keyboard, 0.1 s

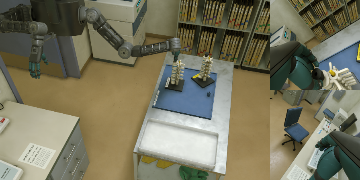R -534 1015 1131, 2 100 -3, -21 -3 -98, 96, tips 15 -12 123, 21 106 124, 4 106 125, -13 107 122. L 276 1313 1573, -1 100 0, -18 0 -98, 33, tips 15 -23 124, 23 -71 125, 7 -71 125, -10 -40 66. Base. Camera 1604, -1 72 69, 100 2 0

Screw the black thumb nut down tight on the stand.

L> q10 x1
